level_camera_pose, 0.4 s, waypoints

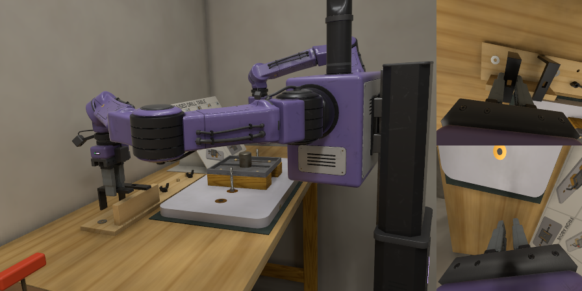R 164 219 1465, 0 100 -1, -100 0 2, 18. L -287 279 892, 0 100 0, 40 0 92, 24. Base. Camera 363, -1 20 98, 100 6 0
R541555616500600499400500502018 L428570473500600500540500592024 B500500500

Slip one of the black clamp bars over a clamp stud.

L446554479500600500505500600014
